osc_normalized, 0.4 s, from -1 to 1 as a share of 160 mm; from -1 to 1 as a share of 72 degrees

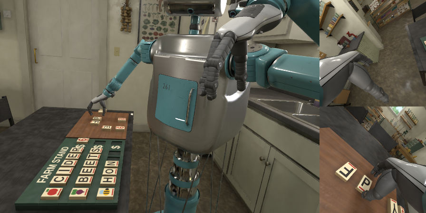R 120 -652 805, 0 0 -100, 78 -63 0, 60, tips 15 9 125, 21 84 125, 4 84 125. L 387 339 1183, 0 0 -100, -100 0 0, 96, tips 15 12 123, 21 -106 124, 4 -106 125. Base. Camera 709 509 1234, -68 -69 -27, -73 68 9

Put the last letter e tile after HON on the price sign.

[0.036, 0.240, 0.107, 0.000, 0.000, 0.000, -0.25, 0.000, 0.000, 0.000, 0.000, 0.000, 0.000, 0.000, 0.000, 0.000, 0.000, 0.000, 0.000, 0.000, 0.000, 0.000, -1.00, 0.000, 0.000, 0.000, 0.000, 0.000, 0.000, 0.000, 0.000, 0.000, 0.000, 0.000, 0.000]
